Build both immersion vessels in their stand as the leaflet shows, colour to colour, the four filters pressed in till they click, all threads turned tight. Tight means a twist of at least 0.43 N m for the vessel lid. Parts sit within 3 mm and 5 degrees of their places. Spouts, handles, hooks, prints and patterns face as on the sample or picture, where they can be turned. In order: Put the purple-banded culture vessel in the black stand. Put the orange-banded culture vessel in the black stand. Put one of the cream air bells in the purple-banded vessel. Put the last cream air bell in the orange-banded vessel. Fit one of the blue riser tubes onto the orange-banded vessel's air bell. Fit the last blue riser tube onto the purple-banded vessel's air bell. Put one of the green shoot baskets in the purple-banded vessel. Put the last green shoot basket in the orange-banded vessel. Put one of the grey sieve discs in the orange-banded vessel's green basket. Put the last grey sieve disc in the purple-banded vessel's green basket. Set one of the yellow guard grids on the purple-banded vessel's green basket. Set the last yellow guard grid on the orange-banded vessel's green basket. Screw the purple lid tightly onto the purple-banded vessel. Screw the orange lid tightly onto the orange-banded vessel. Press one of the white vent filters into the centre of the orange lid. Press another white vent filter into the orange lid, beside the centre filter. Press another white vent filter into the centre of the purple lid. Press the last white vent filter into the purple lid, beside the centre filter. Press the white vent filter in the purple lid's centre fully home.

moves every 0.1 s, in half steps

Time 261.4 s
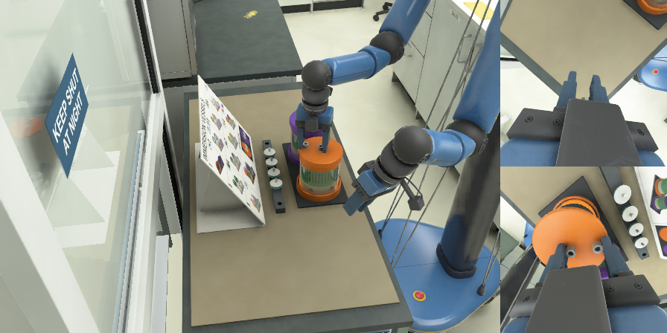C540 R533719526500600499406500534058e590672580 L547706451460590516579525556025e621689491

R506530511502542499500
R506530511502542499500
R506530511502542499500
R507530509502542499500
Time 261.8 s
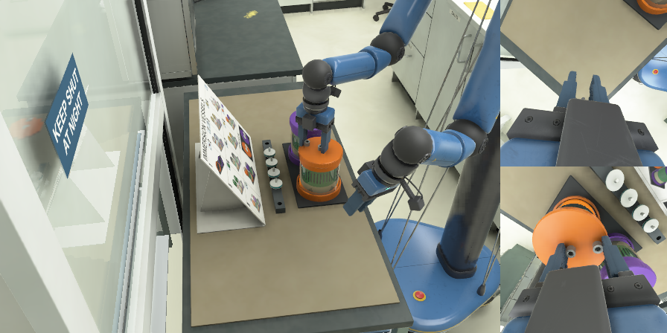C540 R533719527499600500418500558058e591673581 L547706451460590516579525556025e621689491

R509530508502542499500
R509530508502542499500
R509530508502542499500
R509530508502542499500
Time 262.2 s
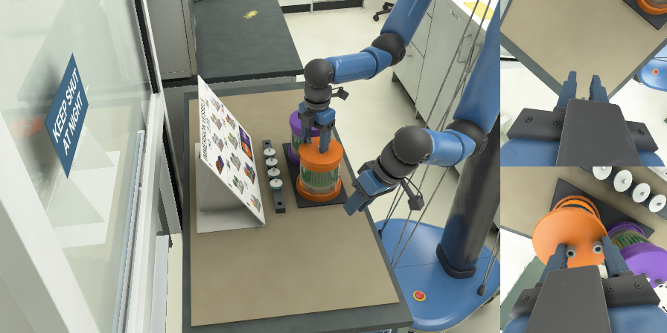C540 R535719528499600500436500577058e592674582 L547706451460590516579525556025e621689491

R508530507502542499500
R509530505502542499500
R509530505502542499500
R509530505502540499500
